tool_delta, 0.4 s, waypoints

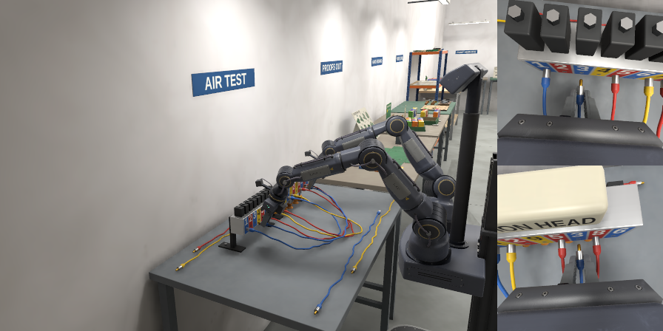R 284 637 1822, -37 90 22, 51 0 86, 13. L 41 637 1407, -37 90 21, 51 0 86, 13. Base. Camera 746, -1 27 96, 100 4 0

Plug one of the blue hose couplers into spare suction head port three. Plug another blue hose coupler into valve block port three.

R500501503500500500487 L500500502500500500487
